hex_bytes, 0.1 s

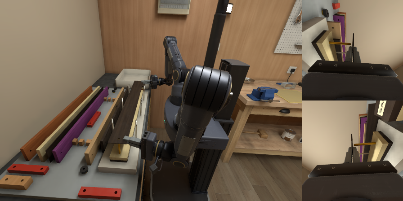R -51 428 1118, -98 0 -21, 0 100 0, 2. L -82 427 447, -95 0 31, 0 -100 0, 2. Base. Camera 590, 2 47 88, 100 -4 0

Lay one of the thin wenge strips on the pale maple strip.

7FB820807800800800FFF7FE7EB803800800800FFF800800800
